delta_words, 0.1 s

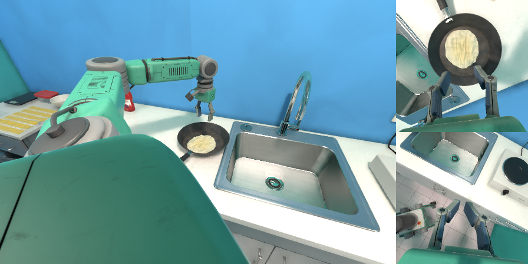R 476 303 96, 2 80 60, 100 0 -3, 12. L 29 407 691, 0 100 1, -78 0 62, 50. Base. Head 64 35. Camera 1482, 0 58 81, 100 0 0

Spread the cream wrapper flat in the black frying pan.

done
